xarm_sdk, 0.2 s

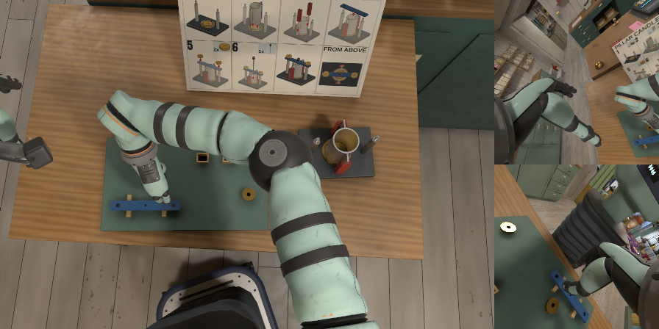R 418 -62 976, -1 -2 -100, -100 10 1, 19, tips 12 18 104, 13 61 105, 6 37 62. L 467 31 1350, 0 0 -100, -100 0 0, 81, tips 13 10 103, 18 -89 104, 3 -90 105. Base. Camera 226 -174 1829, 21 -7 -98, -32 -95 0
right.set_servo_cartesian([417.9, -62.0, 975.9, 179.7, -0.9, -95.6])
right.set_gripper_position(200)
right.move_thumb(12.3, 17.5, 103.9)
right.move_index(12.8, 61.3, 105.1)
right.move_middle(5.5, 37.0, 62.0)
left.set_servo_cartesian([467.4, 31.3, 1349.8, -180.0, -0.2, -89.9])
left.set_gripper_position(850)
left.move_thumb(12.7, 10.3, 103.3)
left.move_index(17.8, -89.0, 104.3)
left.move_middle(3.4, -89.5, 105.2)
base.move(0.0, 0.0, 0.0)

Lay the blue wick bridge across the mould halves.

right.set_servo_cartesian([415.0, -14.8, 931.1, 180.0, -0.1, -105.2])
right.set_gripper_position(199)
right.move_thumb(12.4, 17.9, 103.9)
right.move_index(12.8, 60.4, 105.1)
right.move_middle(5.5, 36.8, 61.2)
left.set_servo_cartesian([467.4, 31.6, 1349.8, -180.0, -0.1, -89.9])
base.move(0.1, 0.0, 0.0)
